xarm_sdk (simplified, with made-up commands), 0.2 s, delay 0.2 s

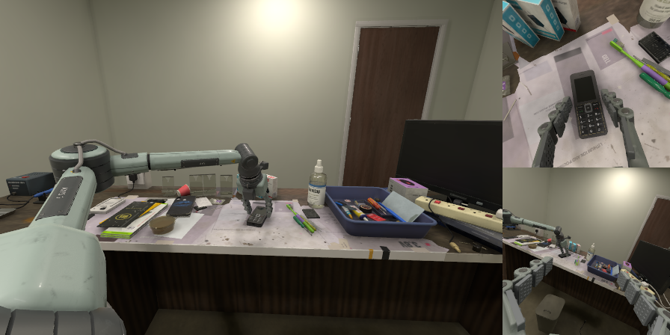R 420 -100 1047, 47 88 -7, 88 -47 5, 116. L 579 525 789, 43 23 -87, 48 -88 0, 59. Camera 131 69 1104, 65 72 -24, 74 -67 0
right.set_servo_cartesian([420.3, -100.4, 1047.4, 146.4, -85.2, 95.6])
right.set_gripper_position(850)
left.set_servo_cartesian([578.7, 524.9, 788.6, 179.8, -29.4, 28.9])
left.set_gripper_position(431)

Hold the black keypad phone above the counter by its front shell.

left.set_servo_cartesian([578.8, 524.8, 788.9, 179.7, -29.5, 29.0])
left.set_gripper_position(294)
